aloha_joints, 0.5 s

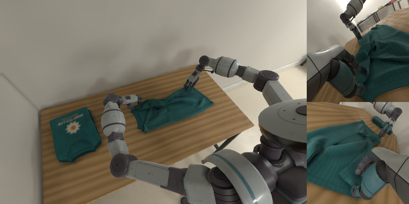R joints 102 37 -89 63 121 -71 -85, 819 -204 33, 1 -1 -100, -20 98 -1, 36, tips 21 30 153, 30 86 154, 6 86 154. L joints 72 44 -39 67 108 -76 -77, 802 311 40, 6 -30 -95, -17 94 -30, 36, tips 21 -29 153, 30 -86 154, 6 -86 155. Torso joints 449. Base. Camera 98 501 1080, 53 -26 -81, -40 -92 3
[1.259, 0.764, -0.684, 1.171, 1.891, -1.319, -1.345, 0.31, 0.021, -0.029, 0.153, 0.030, -0.086, 0.154, 0.006, -0.086, 0.155, 1.776, 0.648, -1.550, 1.099, 2.103, -1.243, -1.487, 0.30, 0.021, 0.030, 0.153, 0.030, 0.086, 0.154, 0.006, 0.086, 0.154, 0.449, 0.000, 0.000, 0.000]

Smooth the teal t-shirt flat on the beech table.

[1.258, 0.759, -0.684, 1.165, 1.889, -1.317, -1.350, 0.31, 0.021, -0.029, 0.153, 0.030, -0.086, 0.154, 0.006, -0.087, 0.154, 1.770, 0.646, -1.549, 1.094, 2.101, -1.240, -1.492, 0.30, 0.021, 0.029, 0.153, 0.030, 0.086, 0.154, 0.006, 0.086, 0.154, 0.449, 0.000, 0.000, 0.000]
